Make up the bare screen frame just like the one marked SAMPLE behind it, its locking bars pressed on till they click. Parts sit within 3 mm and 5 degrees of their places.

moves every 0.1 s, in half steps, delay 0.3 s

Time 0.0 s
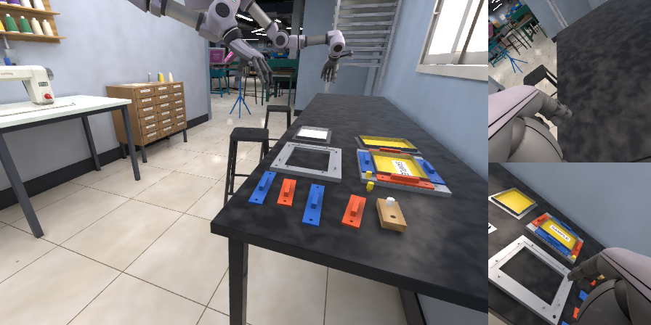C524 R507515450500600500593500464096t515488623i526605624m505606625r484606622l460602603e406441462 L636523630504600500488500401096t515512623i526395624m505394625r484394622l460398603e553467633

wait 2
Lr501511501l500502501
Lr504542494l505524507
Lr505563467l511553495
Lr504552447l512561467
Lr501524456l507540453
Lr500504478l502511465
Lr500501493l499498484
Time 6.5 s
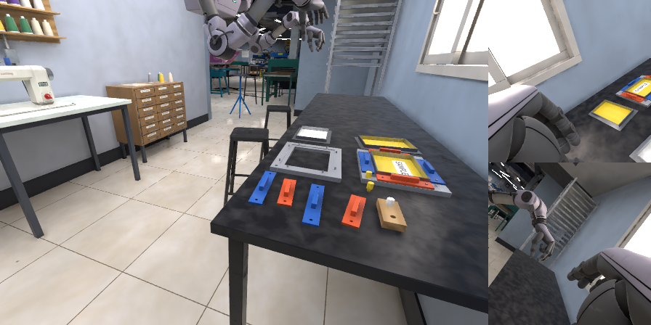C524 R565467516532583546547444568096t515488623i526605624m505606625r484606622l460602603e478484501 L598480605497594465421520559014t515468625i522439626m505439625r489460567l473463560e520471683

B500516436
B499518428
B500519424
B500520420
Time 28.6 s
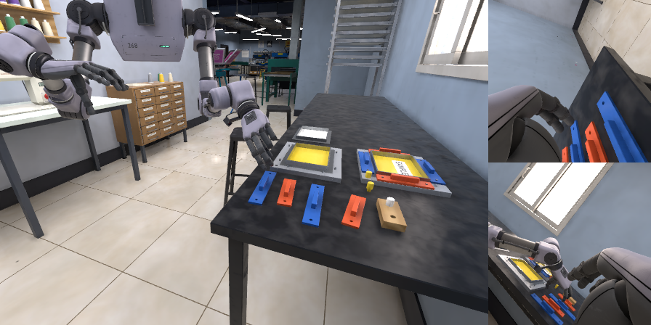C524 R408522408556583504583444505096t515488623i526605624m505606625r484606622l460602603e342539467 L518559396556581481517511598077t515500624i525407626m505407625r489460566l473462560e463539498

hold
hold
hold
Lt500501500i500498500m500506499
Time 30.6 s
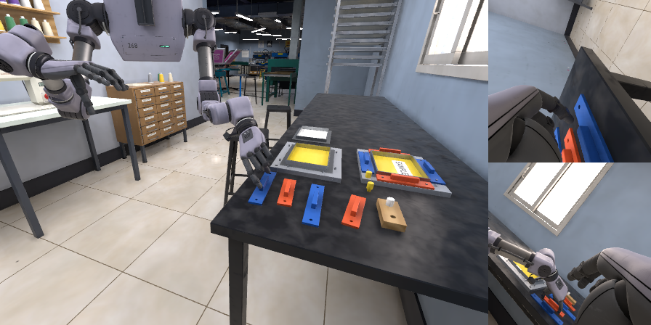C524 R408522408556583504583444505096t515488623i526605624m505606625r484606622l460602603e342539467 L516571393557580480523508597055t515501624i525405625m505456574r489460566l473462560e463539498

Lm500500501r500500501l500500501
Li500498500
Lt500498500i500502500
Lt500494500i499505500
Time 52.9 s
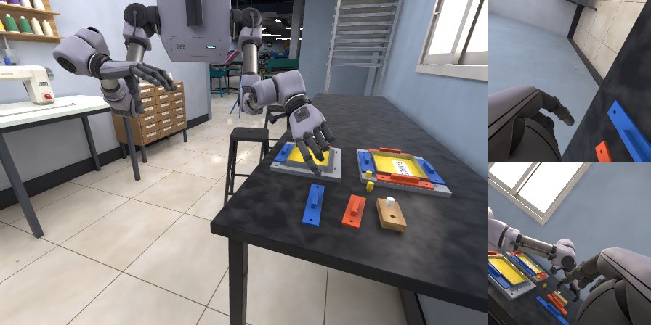C524 R440522412556583495583444493096t515488623i526605624m505606625r484606622l460602603e383539480 L547552373556580477528508596052t514499624i525408625m505456574r489460566l473462559e507532482

L500556500
L500546500
L500532500
L502520499
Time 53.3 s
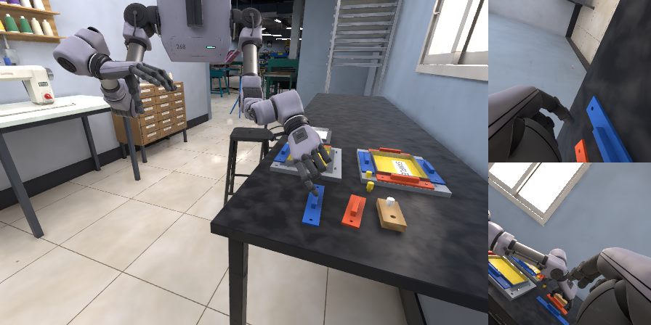C524 R440522412556583495583444493096t515488623i526605624m505606625r484606622l460602603e383539480 L547565373556580477528508596052t514499624i525408625m505456574r489460566l473462559e508534484

hold
L500502500
hold
hold
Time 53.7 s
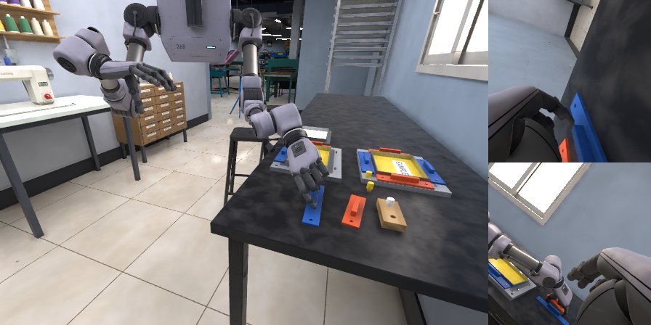C524 R440522412556583495583444493096t515488623i526605624m505606625r484606622l460602603e383539480 L547573373556580477528508596052t514499624i525408625m505456574r489460566l473462559e508534484

L498502501t501494500i500505500
L497504499502500499500t501493500i500507500
Lt500493500
Lt500499500i500502500
L500502500t500488500i499511500m500500499r500500499l500500499
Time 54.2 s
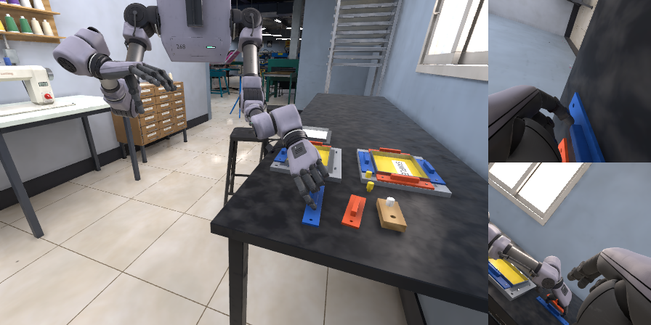C524 R440522412556583495583444493096t515488623i526605624m505606625r484606622l460602603e383539480 L547573373556580477528508596050t514498624i525409625m505456574r489460566l473462559e508534484

Lt501477499i498522498m500500497r500500497l500500498
Lt502468496i497531495l500500497
L500498500m500500497r500500497
L501482502t504470496m500500497r500500497l500500498
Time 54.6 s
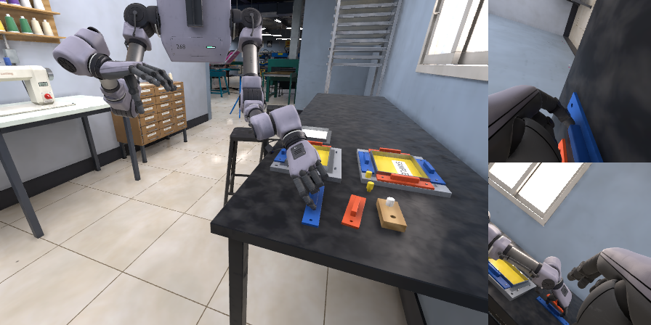C524 R440522412556583495583444493096t515488623i526605624m505606625r484606622l460602603e383539480 L547574373556580477528508596044t515494624i524413625m505456574r489460566l473463559e508534484

L501464502m500500497l500500498
L500448500t506469496m500500497r500500497l500500498
L499444498
L499454498m500500497r500499497l500499498
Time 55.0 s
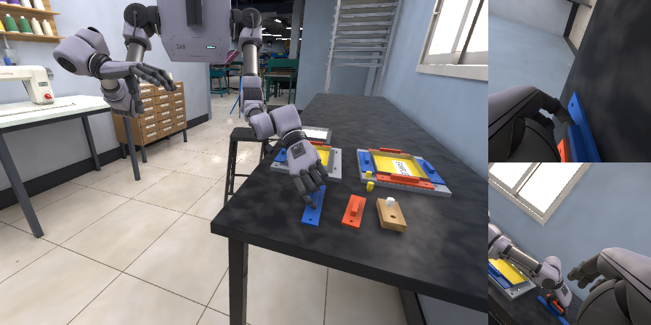C524 R439522412556583495583444493096t515488623i526605624m505606625r484606622l460602603e383539480 L547573373556580477528508596042t512492624i524414625m505456570r489460562l473463556e508534484

L500470500
L501486502
Lm500499497r500499499l500499498
hold
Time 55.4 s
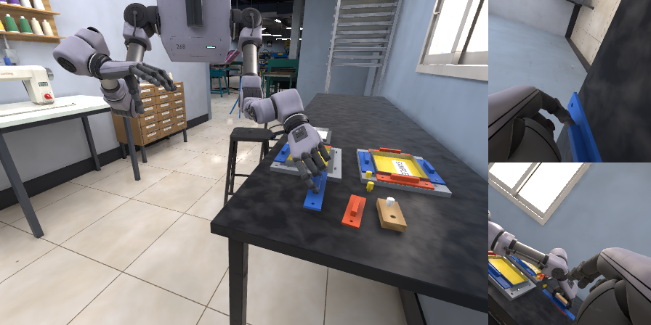C524 R440522412556583495583444493096t515488623i526605624m505606625r484606622l460602603e383539480 L547562373556580477528508596042t514492624i524415625m505456567r488460559l473462554e507533483

hold
L514498520r500499499l500499499
L527496545
L540498570
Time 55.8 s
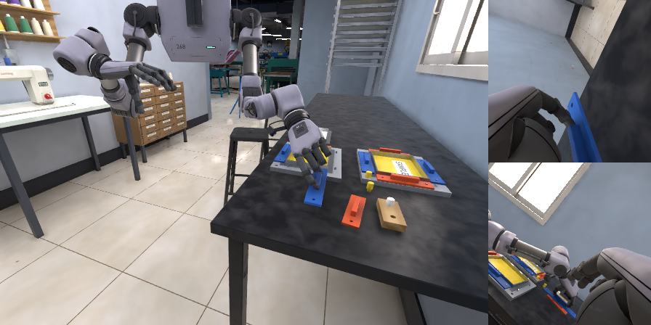C524 R440522412556583495583444493096t515488623i526605624m505606625r484606622l460602603e383539480 L547560373556580478528507596042t514492624i524415625m505456563r488458557l472461552e507533483

L551500584501498502500
L555498592
L556498593
L556498595
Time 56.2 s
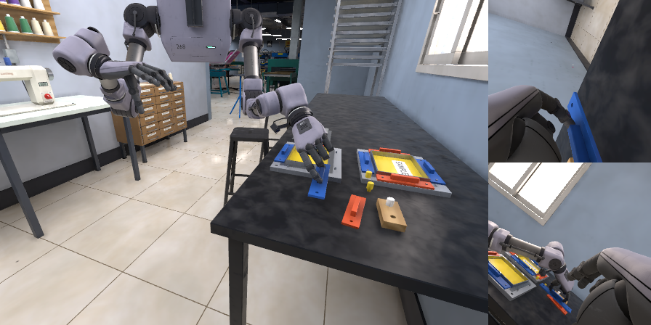C524 R439522412556583495583444493096t515488623i526605624m505606625r484606622l460602603e383539480 L552560382556580477528508596042t514492624i524415625m505455563r488457556l472460551e511538490

L558498594500498500500
L558498594
L556500595
L556500593500498500500
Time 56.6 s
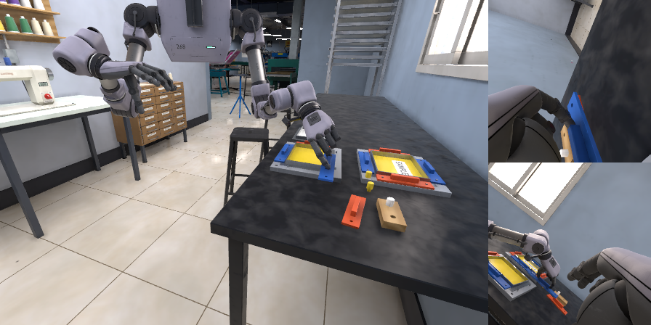C524 R439522412556583495583444493096t515488623i526605624m505606625r484606622l460602603e383539480 L562560399555580478527508596042t514492624i524415625m505455563r488457556l472460551e523543509

L554500590
L546510578
L536524560
L519532533
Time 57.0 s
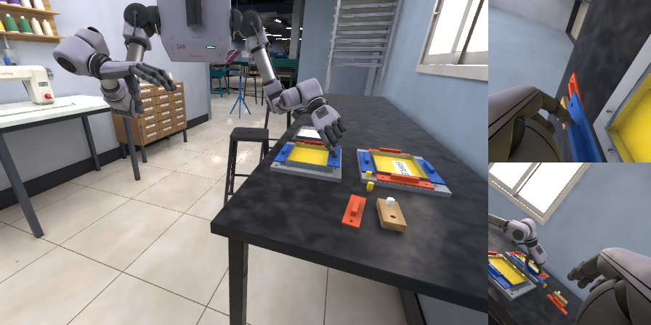C524 R439522412556583495583444493096t515488623i526605624m505606625r484606622l460602603e383539480 L575559422556580478526508596042t514492624i524415625m505455563r488457556l472460551e543540533

L506532513t506469496i497530495
L500520500
L500506500
hold
